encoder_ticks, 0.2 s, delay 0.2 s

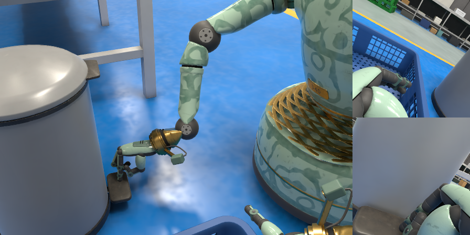R joints 69 10 34 62 4 57 -10, 518 -148 53, 49 13 -86, 80 -45 39, 0, tips 18 37 67, 15 39 104, 5 37 62. L joints 99 36 1 107 -63 70 74, 405 166 187, 30 -91 -30, -92 -35 15, 81, tips 13 10 103, 18 -89 104, 3 -89 105. Torso joints 9. Camera 603 446 636, -30 -76 -57, -93 37 0
2835,2161,2431,2754,2096,2693,1930,0,18,37,67,15,39,104,5,37,62,3176,2455,2057,3270,1328,2840,2888,81,13,10,103,18,-89,104,3,-89,105,9

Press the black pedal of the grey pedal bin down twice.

2804,2147,2430,2701,2094,2666,1935,0,18,37,68,14,41,105,5,37,62,3175,2454,2057,3268,1329,2837,2890,81,13,10,103,18,-89,104,3,-89,105,8
